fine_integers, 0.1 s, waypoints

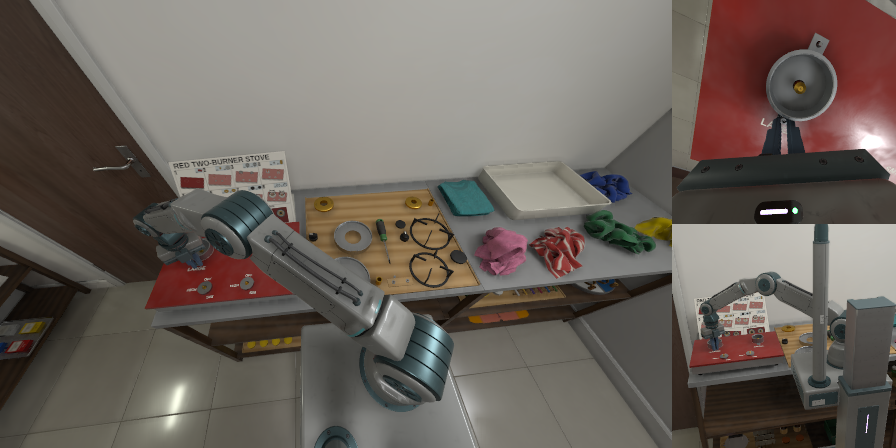R 410 577 92, -1 1 -100, 49 -87 -1, 8. Base. Camera -1 144 758, 63 -6 -78, -9 -100 0
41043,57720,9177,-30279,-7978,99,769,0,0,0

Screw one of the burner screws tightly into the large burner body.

41020,57858,9054,-31107,-3594,73,0,24,1,-6
